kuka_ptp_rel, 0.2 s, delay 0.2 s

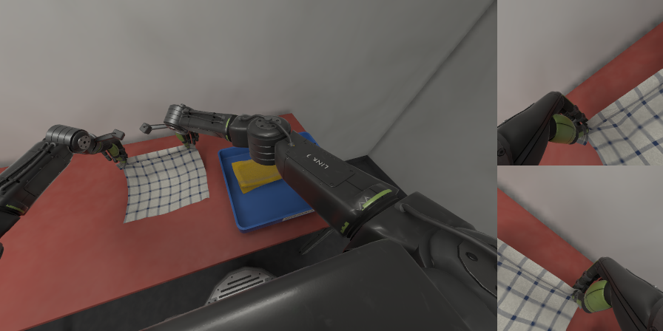R joints 80 -9 -93 37 55 -57 57, 663 73 105, -1 1 -100, 100 2 -1, 0, tips 15 37 124, 21 49 125, 5 50 125, -13 47 121, -28 49 109. L joints 65 42 -64 67 54 -57 27, 655 318 103, -2 0 -100, -100 -2 2, 0, tips 16 -39 125, 23 -51 126, 4 -48 125, -13 -47 122, -27 -49 110. Torso joints 465. Base. Camera 98 -20 608, 59 -19 -78, -30 -96 0

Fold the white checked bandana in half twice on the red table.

R: PTP_REL {A1 -0.32, A2 -0.96, A3 0.24, A4 -2.47, A5 0.59, A6 0.77, A7 -1.52}
L: PTP_REL {A1 0.18, A2 -0.81, A3 -0.08, A4 -1.53, A5 0.23, A6 0.26, A7 -0.74}
SET_base({forward -1.7, left 0.0, turn_left 0.03})
